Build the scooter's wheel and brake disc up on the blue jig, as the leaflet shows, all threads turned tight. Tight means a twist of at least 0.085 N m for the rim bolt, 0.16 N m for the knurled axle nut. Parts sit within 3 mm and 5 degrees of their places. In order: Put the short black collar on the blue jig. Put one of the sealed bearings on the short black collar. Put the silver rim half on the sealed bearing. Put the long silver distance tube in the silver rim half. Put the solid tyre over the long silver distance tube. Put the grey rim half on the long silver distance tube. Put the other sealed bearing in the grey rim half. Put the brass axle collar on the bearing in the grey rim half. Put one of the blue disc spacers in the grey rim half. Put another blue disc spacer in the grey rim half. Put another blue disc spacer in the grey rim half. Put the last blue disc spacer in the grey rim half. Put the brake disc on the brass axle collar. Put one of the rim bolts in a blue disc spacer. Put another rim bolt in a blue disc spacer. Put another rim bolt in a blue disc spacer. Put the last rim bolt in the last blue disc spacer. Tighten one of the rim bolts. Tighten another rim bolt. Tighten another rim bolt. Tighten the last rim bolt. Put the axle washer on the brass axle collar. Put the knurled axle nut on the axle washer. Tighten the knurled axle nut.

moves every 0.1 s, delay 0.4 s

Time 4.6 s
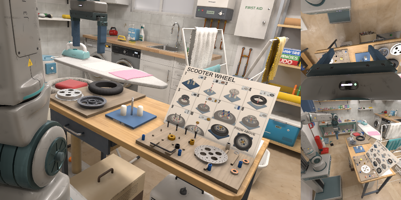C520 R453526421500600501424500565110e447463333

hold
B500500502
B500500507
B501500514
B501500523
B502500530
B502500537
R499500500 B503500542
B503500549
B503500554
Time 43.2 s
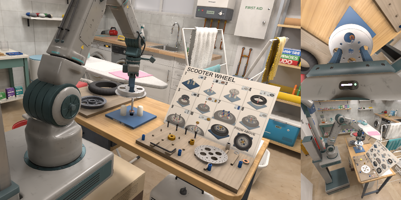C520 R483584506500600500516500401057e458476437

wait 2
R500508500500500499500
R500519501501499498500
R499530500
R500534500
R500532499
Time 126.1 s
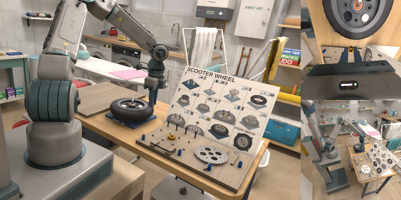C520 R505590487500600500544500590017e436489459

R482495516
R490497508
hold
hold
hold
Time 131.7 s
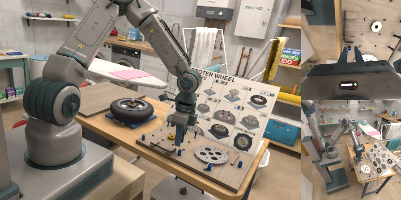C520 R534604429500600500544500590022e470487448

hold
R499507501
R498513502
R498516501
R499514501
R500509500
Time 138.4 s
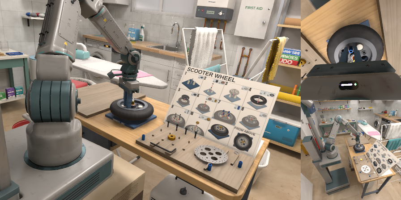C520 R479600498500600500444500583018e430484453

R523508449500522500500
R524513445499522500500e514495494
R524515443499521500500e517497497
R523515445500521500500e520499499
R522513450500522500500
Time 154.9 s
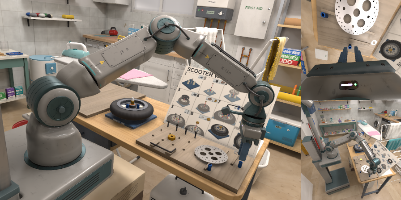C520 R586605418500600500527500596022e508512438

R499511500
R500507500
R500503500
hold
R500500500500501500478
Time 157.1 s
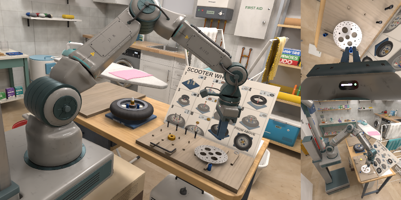C520 R568594436501600500506500600011e489497446

R452501547500489500500e463492509
R452502547500489501500e465495508
R452502547500488501500
R453503547500489501500
R453503547500489500500
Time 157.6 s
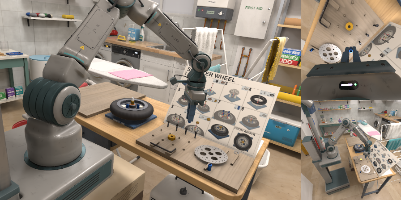C520 R543592460500600500486500599011e468489451

R452503547500489500500
R452503547500489500500e471504509
R452504546500489500500e473506510
R457504543501489500500e477507509
R462503537501489501500
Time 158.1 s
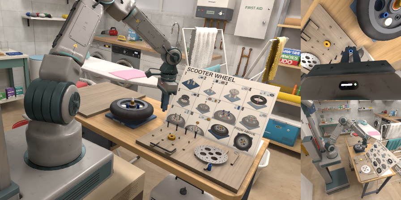C520 R518593485500600500466500594011e451487455

R471501528501491501500
R481501519500493500500
R490501509
hold
hold
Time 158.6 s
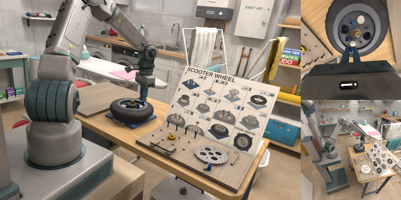C520 R495595507500600500448500586011e438490460

hold
hold
R501504500497500505500
R501508499494500509500
R502511500492500512500
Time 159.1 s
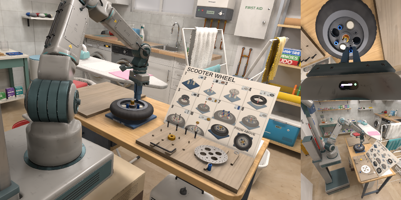C520 R490595512500600500443500582011e436491461

R500510499492500512500
R500507499494500508500
R501505500497500504500
R500503501499500502500
R501502501
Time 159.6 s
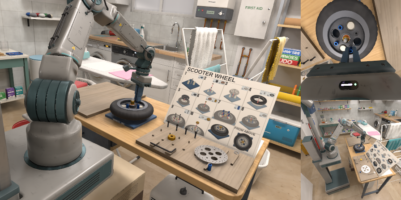C520 R490598512490599493443500582011e441495465

R502501501501500499500
R502500501503500496500
R502500500505500492500
R501500500507500490500
R500501499508500489500
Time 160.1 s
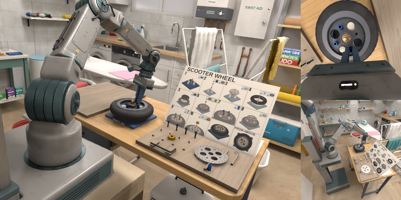C520 R490600512481597487443500582011e446500468

R499502499507500490500
R499502499504500493500e486495495
hold
hold
hold
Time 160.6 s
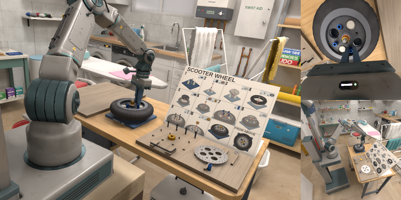C520 R490601512494600496443500582011e440495464

R500501500500500501510
R500501500500500500507
hold
hold
R499495500
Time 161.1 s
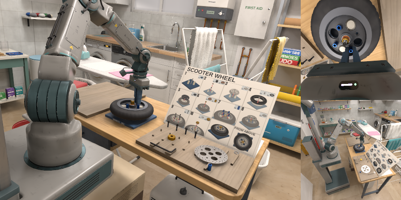C520 R490601512500600500443500582011e437493463

R500487500
R503481495500501500500
R508480487500503501500
R516485476500507501504
R524492464500510500500
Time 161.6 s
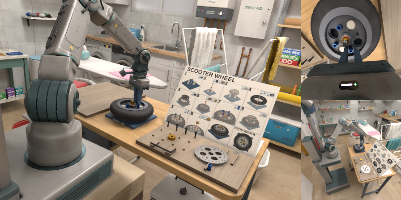C520 R490601512500600500443500582018e437493463

R530498454500512500500e511490489
R534503449500512500500
R535506447499512500500
R536507447499512500500
R536506446500512500500
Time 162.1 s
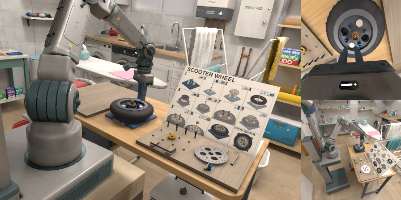C520 R496593503500600500451500587022e439487456

R535507446500512500500
R535507447500512500500
R535507447499512500500e527503496
R535507447499512499500e529505497
R535507447500512499500e532506495
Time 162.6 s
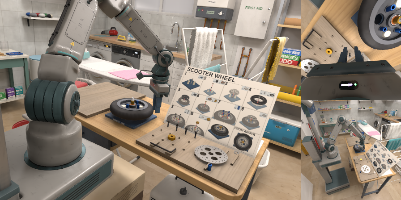C520 R514595476500600500470500596022e449483451

R535507447500512500500e535508493
R536507446500512500500e537510492
R536507447500512500500
R535507447500512500500
R533507450499512500500
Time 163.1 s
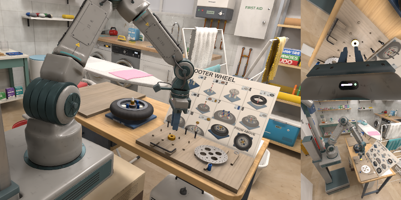C520 R532599448500600500492500600022e465484448

R530506455499513499500
R523505464500511499500
R517503474500508500500
R510502485500505500500
R504501494
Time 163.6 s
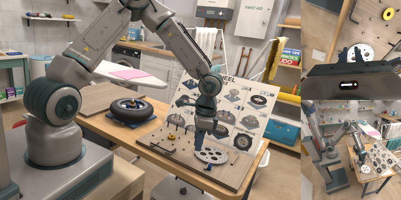C520 R550603421499600500513500599022e485490442

R501500499500501499500
hold
hold
R499506500
R499512501e505508505
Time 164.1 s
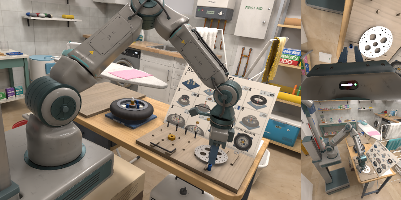C520 R558605409499600500526500596022e493494438

R499516501
R500514501
R500509499
R500504500
hold
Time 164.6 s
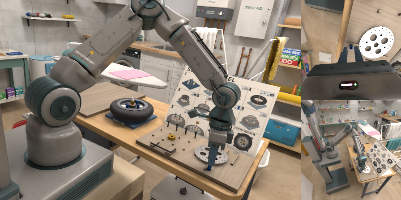C520 R558607409500600500526500596022e494496439

hold
R500500500500500500478
hold
hold
hold
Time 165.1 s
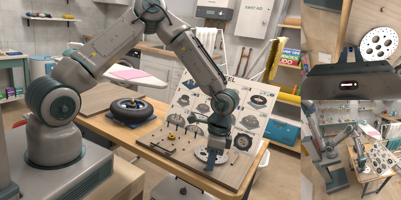C520 R558611410500600500526500596022e496498439

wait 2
R499491501
R496482504
R487476515
R478477527
R469480540
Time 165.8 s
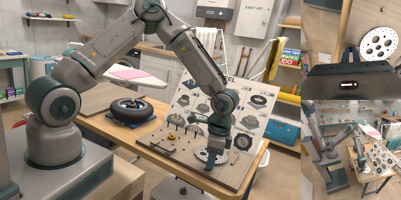C520 R558611410500600500527500596011e496498439

R463484546e454484516
R459487550
R458489551
R459489551
R460490551
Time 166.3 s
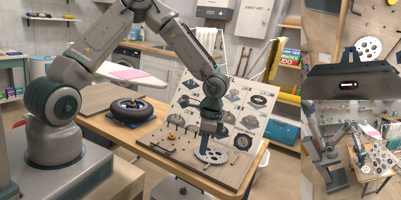C520 R550601420501600500527500596011e483489442

R459490551e456494508
R459490551
R459489551
R460489551
R459489551
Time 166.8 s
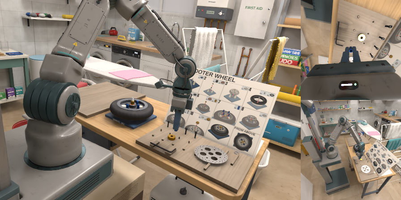C520 R529595446500600500527500596011e459483448

R459490552e465505505
R459490551
R459490551
R459490551
R460492550
